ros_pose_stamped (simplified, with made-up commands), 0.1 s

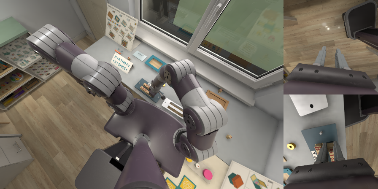R 293 90 46, 0 0 -100, -98 18 0, 21. L 61 455 126, -1 -1 -100, -51 -86 1, 32. Base. Camera -11 31 818, 31 18 -93, 50 -87 0
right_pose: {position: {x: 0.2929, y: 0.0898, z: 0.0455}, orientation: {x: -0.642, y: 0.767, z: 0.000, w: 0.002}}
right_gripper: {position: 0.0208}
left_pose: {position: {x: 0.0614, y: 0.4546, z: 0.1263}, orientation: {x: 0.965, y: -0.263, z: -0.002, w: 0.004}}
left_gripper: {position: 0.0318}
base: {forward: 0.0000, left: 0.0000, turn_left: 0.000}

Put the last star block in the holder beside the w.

right_pose: {position: {x: 0.2931, y: 0.0906, z: 0.0399}, orientation: {x: -0.642, y: 0.767, z: 0.000, w: 0.003}}
right_gripper: {position: 0.0000}
left_pose: {position: {x: 0.0614, y: 0.4544, z: 0.1263}, orientation: {x: 0.965, y: -0.263, z: -0.002, w: 0.004}}
